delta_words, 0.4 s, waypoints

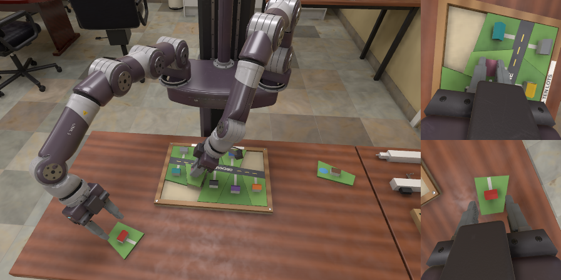R -276 651 301, 41 89 -18, -39 0 -92, 52. L -54 671 500, -48 88 4, 9 0 100, 20. Base. Camera 725, 0 73 69, 100 1 0

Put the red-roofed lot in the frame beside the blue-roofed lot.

R right 14 down 28 near 6 L right 1 down 7 near 3 close 20 B500500500
